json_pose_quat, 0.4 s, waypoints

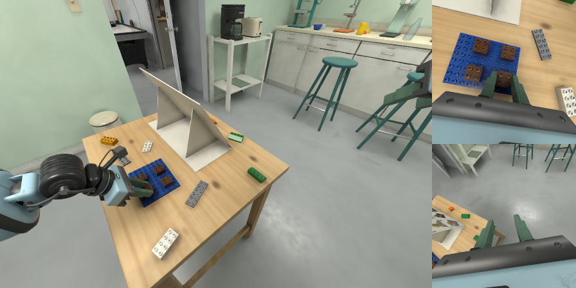R 535 -324 339, 73 -11 -68, -14 -99 0, 42. L 486 252 39, 41 -42 -81, -72 -69 0, 30. Base. Camera 227 8 479, 74 7 -67, 9 -100 0
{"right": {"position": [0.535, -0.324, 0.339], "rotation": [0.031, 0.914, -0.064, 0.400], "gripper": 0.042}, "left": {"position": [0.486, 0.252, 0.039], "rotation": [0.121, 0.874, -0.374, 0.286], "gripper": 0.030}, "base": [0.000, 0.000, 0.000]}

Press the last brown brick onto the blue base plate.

{"left": {"position": [0.486, 0.252, 0.031], "rotation": [0.121, 0.874, -0.374, 0.287], "gripper": 0.021}}
